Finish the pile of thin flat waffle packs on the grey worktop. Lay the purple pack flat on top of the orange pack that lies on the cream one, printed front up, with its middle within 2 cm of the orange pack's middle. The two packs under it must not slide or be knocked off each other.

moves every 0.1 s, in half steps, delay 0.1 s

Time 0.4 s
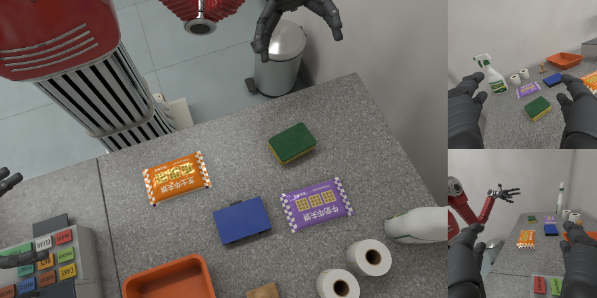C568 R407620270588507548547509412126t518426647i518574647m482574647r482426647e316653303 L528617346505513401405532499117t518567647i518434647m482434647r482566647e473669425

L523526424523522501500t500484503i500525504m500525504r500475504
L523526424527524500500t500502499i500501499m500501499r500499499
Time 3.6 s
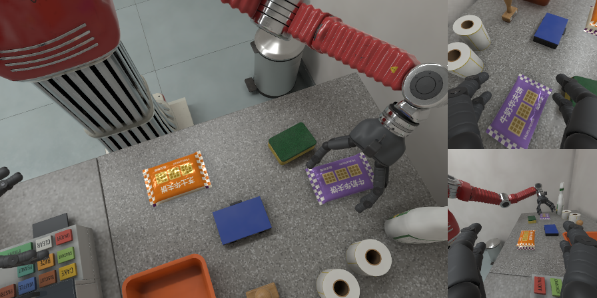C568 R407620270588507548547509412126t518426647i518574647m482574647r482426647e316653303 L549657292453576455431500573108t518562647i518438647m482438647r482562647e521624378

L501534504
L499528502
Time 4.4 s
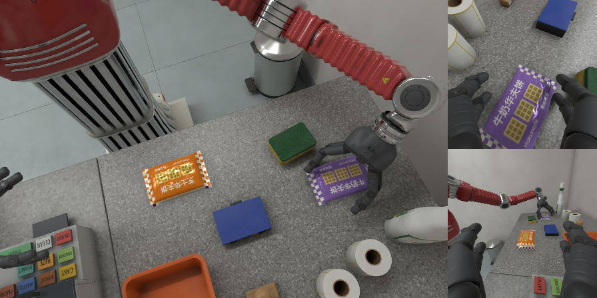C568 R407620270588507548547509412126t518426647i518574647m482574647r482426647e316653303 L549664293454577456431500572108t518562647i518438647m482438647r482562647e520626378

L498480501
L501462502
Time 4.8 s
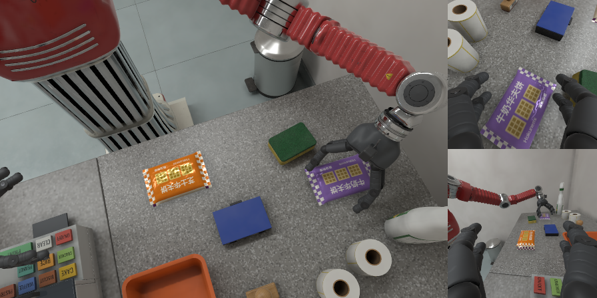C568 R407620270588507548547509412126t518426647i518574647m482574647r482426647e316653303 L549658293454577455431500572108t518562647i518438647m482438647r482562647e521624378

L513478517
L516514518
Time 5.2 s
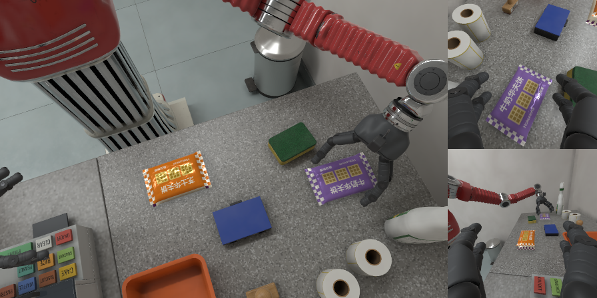C568 R407620270588507548547509412126t518426647i518574647m482574647r482426647e316653303 L552658296454577455431500572108t518562647i518438647m482438647r482562647e521624378

L499526502e509490516
L501512504500498500500
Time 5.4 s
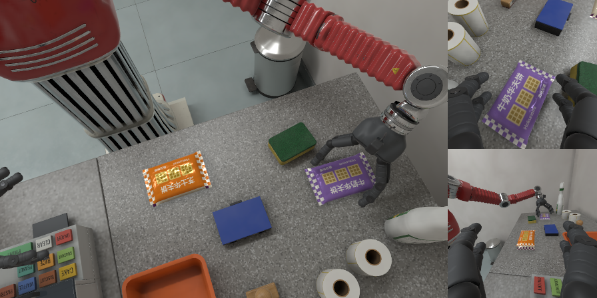C568 R407620270588507548547509412126t518426647i518574647m482574647r482426647e316653303 L552662296454577456431500573108t518562647i518438647m482438647r482562647e522623380

L501504504
hold
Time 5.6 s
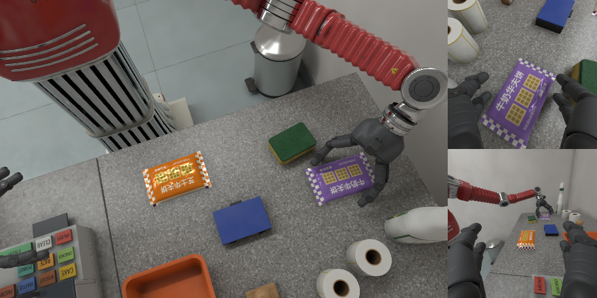C568 R407620270588507548547509412126t518426647i518574647m482574647r482426647e316653303 L552663296454576455430500572108t518562647i518438647m482438647r482562647e522623381

hold
hold
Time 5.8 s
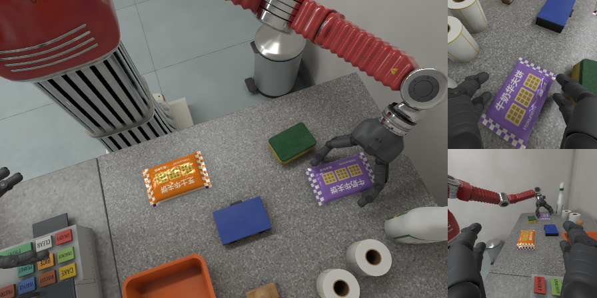C568 R407620270588507548547509412126t518426647i518574647m482574647r482426647e316653303 L552663296454576455430500572108t518562647i518438647m482438647r482562647e522623381

hold
hold
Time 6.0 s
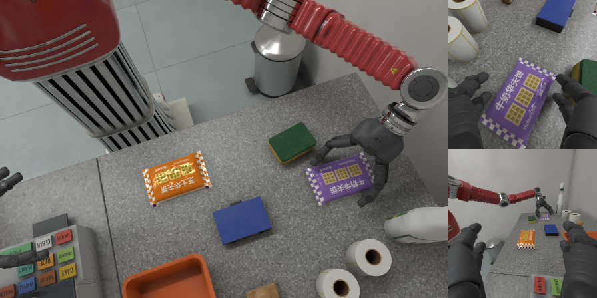C568 R407620270588507548547509412126t518426647i518574647m482574647r482426647e316653303 L552663296454577455430500572108t518562647i518438647m482438647r482562647e522623381

L499494502
hold
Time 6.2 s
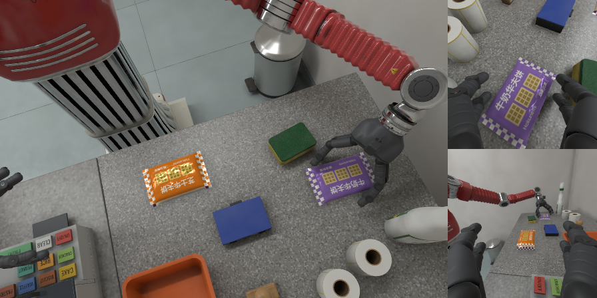C568 R407620270588507548547509412126t518426647i518574647m482574647r482426647e316653303 L552663296454577455430500572108t518562647i518438647m482438647r482562647e522623381

hold
hold
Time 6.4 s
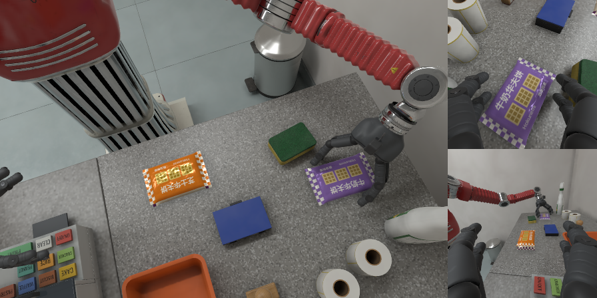C568 R407620270588507548547509412126t518426647i518574647m482574647r482426647e316653303 L552662296454577455430500572108t518562647i518438647m482438647r482562647e522623381

Lt500494500i500503500m500503500r500497500
Lt500491500i500507500m500507500r500493500
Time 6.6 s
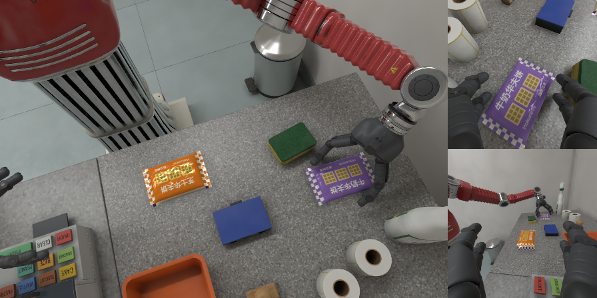C568 R407620270588507548547509412126t518426647i518574647m482574647r482426647e316653303 L552662296454577455430500572106t518560647i518439647m482439647r482562647e522623381

Lt500489500i500510500m500510500r500490500
Lt500492500i500511500m500511500r500489500
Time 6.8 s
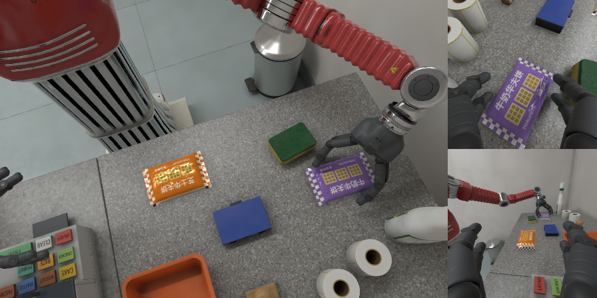C568 R407620270588507548547509412126t518426647i518574647m482574647r482426647e316653303 L552662296454577455430500572093t518553647i518444647m482444647r482556647e522623381

Lt500495500i500511500m500511500r500489500
Lt500497500i500511500m500511500r500489500
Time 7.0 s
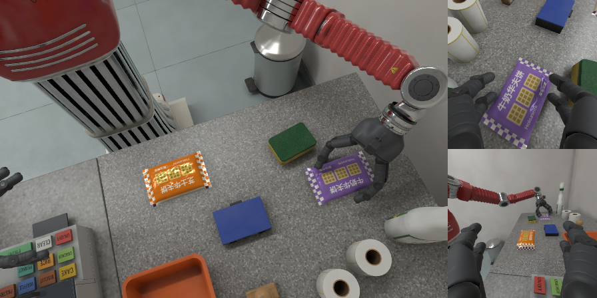C568 R407620270588507548547509412126t518426647i518574647m482574647r482426647e316653303 L552662296454577455430500572082t518549647i518451647m482450647r482550647e522623381

Lt500496500i500510500m500511500r500489500
Lt500494500i500505500m500505500r500495500
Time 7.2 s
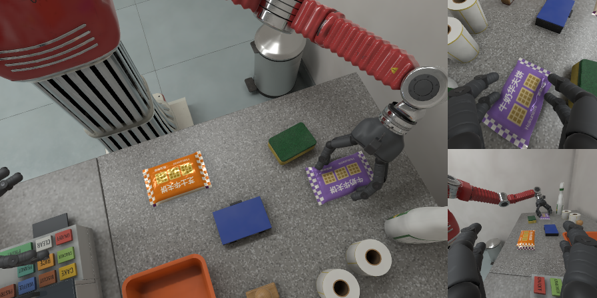C568 R407620270588507548547509412126t518426647i518574647m482574647r482426647e316653303 L552662296454577455430500572074t518547647i518458647m482456647r482544647e522623381

Lt500492500i500503500m500505500r500495500
Lt500502500i500504500m500504500r500496500
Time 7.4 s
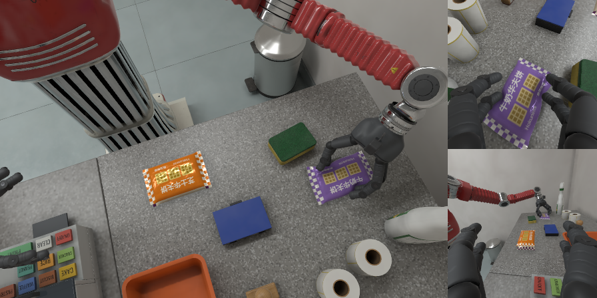C568 R407620270588507548547509412126t518426647i518574647m482574647r482426647e316653303 L552662296454577455430500572067t518542647i518459647m482457647r482543647e522623381

Lt500497500i500512499m500513499r500487499
Li500501500m500502500r500498500
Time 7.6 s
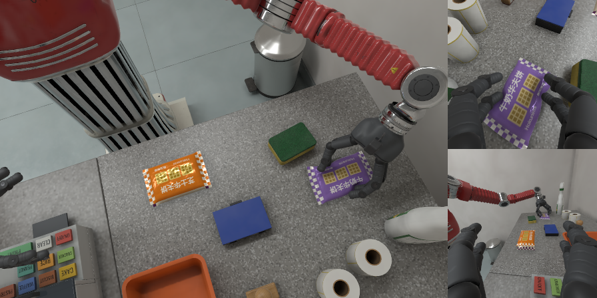C568 R407620270588507548547509412126t518426647i518574647m482574647r482426647e316653303 L552662296454577455430500572064t518543647i518464647m482461647r482540647e522623381

Li500502500m500503500r500497500
Li500495500m500498500r500501500
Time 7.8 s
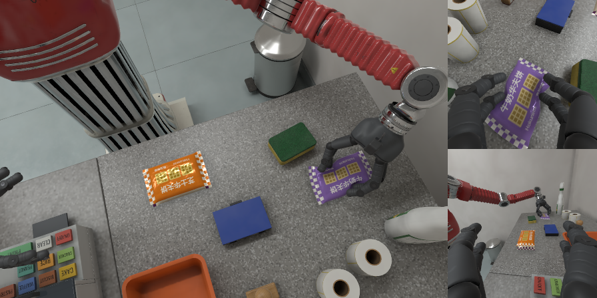C568 R407620270588507548547509412126t518426647i518574647m482574647r482426647e316653303 L552662296454577455430500572059t518540647i518465647m482461647r482539647e522623381

L499488502
L499472502
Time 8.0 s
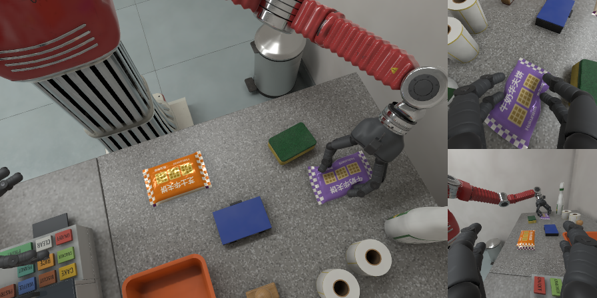C568 R407620270588507548547509412126t518426647i518574647m482574647r482426647e316653303 L552662296454577455431500572061t518540647i518463646m482460647r482539647e522623381

L496456501i500498500m500501500
L492442500
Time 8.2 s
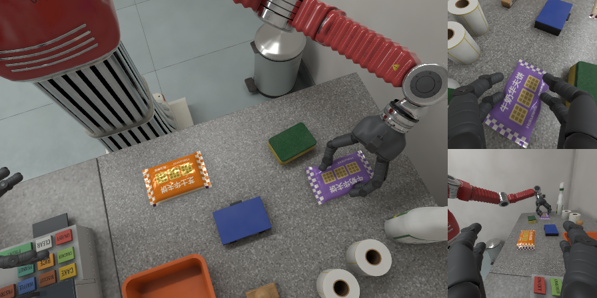C568 R407620270588507548547509412126t518426647i518574647m482574647r482426647e316653303 L552658296454577455430500572062t518540647i518462646m482460647r482539647e523621382

L488442502
L486448502
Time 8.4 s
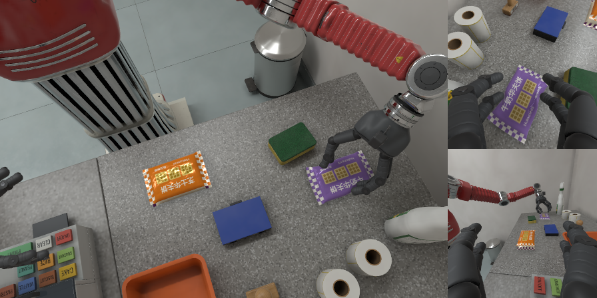C568 R407620270588507548547509412126t518426647i518574647m482574647r482426647e316653303 L551652296454577455430500572063t518540647i518461646m482461647r482539647e524620383

L488464502
L494480502
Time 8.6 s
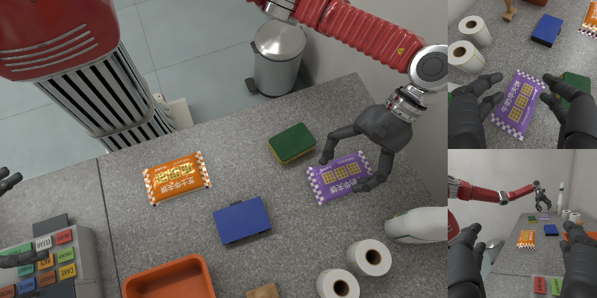C568 R407620270588507548547509412126t518426647i518574647m482574647r482426647e316653303 L550648296454577455430500572063t518540647i518461646m482461647r482539647e524619384

hold
L499498502
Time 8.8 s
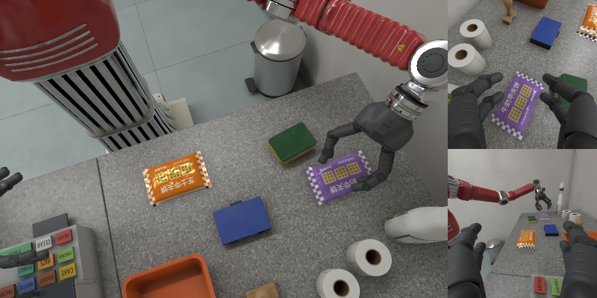C568 R407620270588507548547509412126t518426647i518574647m482574647r482426647e316653303 L549647296454577455430500572063t518540647i518461646m482461647r482539647e524619384

hold
hold
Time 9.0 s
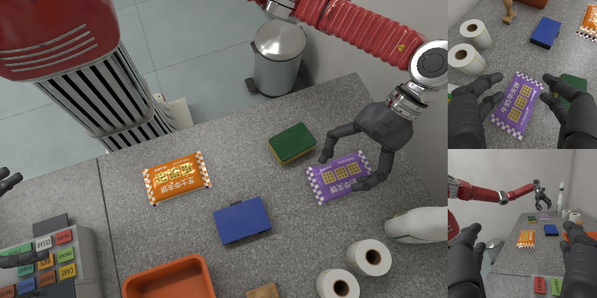C568 R407620270588507548547509412126t518426647i518574647m482574647r482426647e316653303 L549647296454577455430500572063t518540647i518461646m482461647r482539647e524619384

L501500502t500503500i500496500m500497500r500504500
L502502501502500499500t500507500i500493500m500493500r500507500
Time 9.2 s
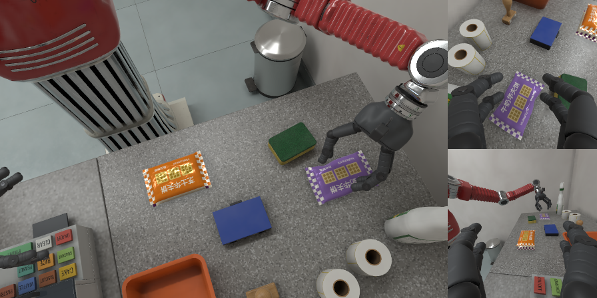C568 R407620270588507548547509412126t518426647i518574647m482574647r482426647e316653303 L549647296454577455430500572064t518540647i518460646m482460647r482540647e524619384

L502506501t500510500i500490500m500490500r500510500
L504508501501500498500t500511500i500489500m500489500r500511500
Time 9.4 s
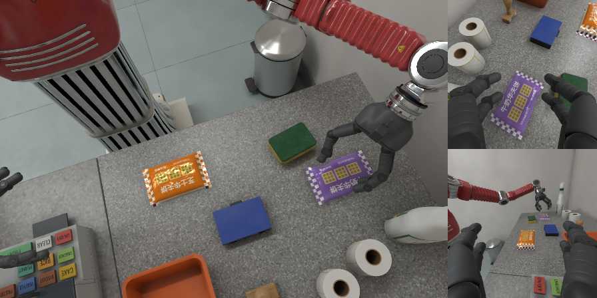C568 R407620270588507548547509412126t518426647i518574647m482574647r482426647e316653303 L550648296454577456430500572075t518546647i518455647m482455647r482545647e524619383

L504512501501500498500t500511500i500488500m500488500r500512500
L504510501501500498500t500510500i500488500m500488500r500512500
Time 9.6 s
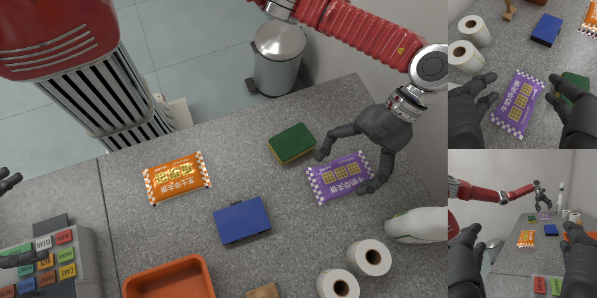C568 R407620270588507548547509412126t518426647i518574647m482574647r482426647e316653303 L550650296455578456430500572090t518553647i518448647m482448647r482552647e524619383

L504510501503500497500t500509500i500490500m500490500r500510500
L505512503
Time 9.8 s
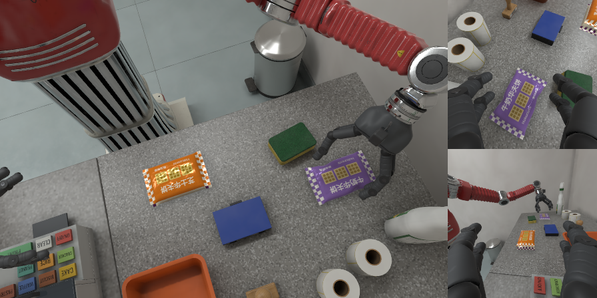C568 R407620270588507548547509412126t518426647i518574647m482574647r482426647e316653303 L551651296455579457431500572103t518560647i518441647m482441647r482559647e524619383

L503512503
R501498502 L502512501501500498500
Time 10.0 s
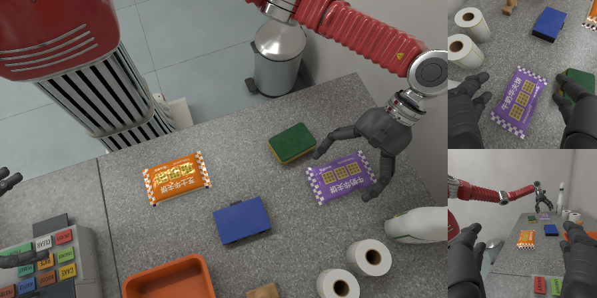C568 R407620270588507548547509412126t518426647i518574647m482574647r482426647e316653303 L551653296456579457430500572108t518562647i518438647m482438647r482562647e524619382

L502510501
L502510499
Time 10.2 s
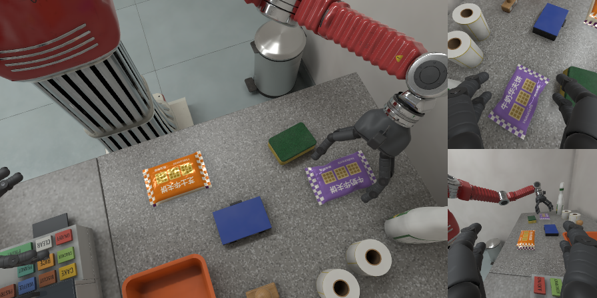C568 R407620270588507548547509412126t518426647i518574647m482574647r482426647e316653303 L552654296456579458431500572108t518562647i518438647m482438647r482562647e524619382

L501512502
L501514502
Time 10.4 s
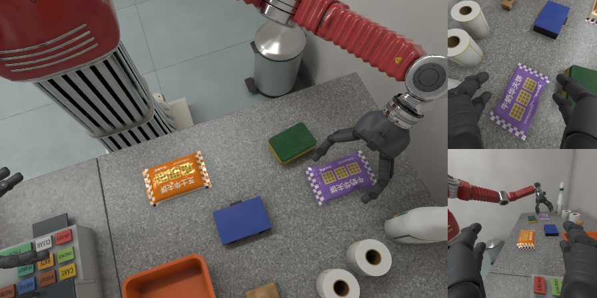C568 R407620270588507548547509412126t518426647i518574647m482574647r482426647e316653303 L552656296456580458431500572108t518562647i518438647m482438647r482562647e524620382

L499516502
L498516501
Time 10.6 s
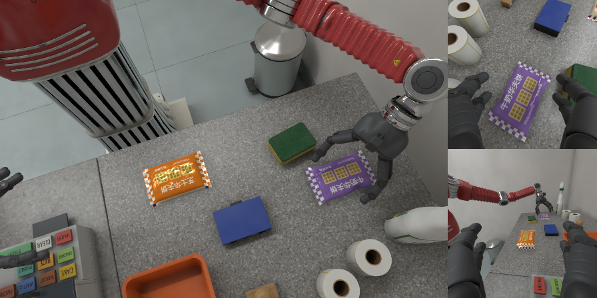C568 R407620270588507548547509412126t518426647i518574647m482574647r482426647e316653303 L552658296456580458430500572108t518562647i518438647m482438647r482562647e523621382

L498518501
L501518502
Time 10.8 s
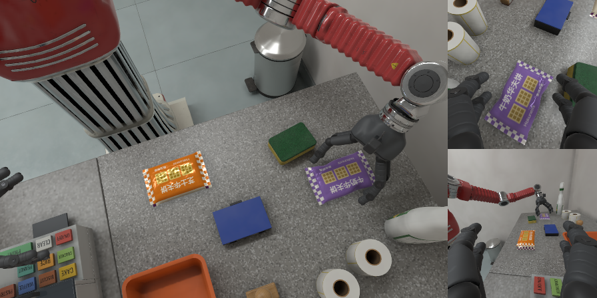C568 R407620270588507548547509412126t518426647i518574647m482574647r482426647e316653303 L552660296456580458431500572108t518562647i518438647m482438647r482562647e523621382

L501518502
L501516502
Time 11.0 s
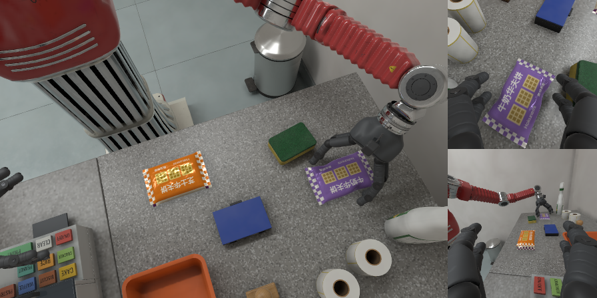C568 R407620270588507548547509412126t518426647i518574647m482574647r482426647e316653303 L552662296456580458431500572108t518562647i518438647m482438647r482562647e523622382

L499512502
L499506502
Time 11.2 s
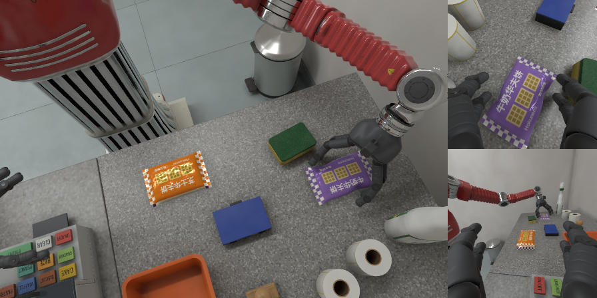C568 R407620270588507548547509412126t518426647i518574647m482574647r482426647e316653303 L552664296456580458431500572108t518562647i518438647m482438647r482562647e523622382

hold
L500498500
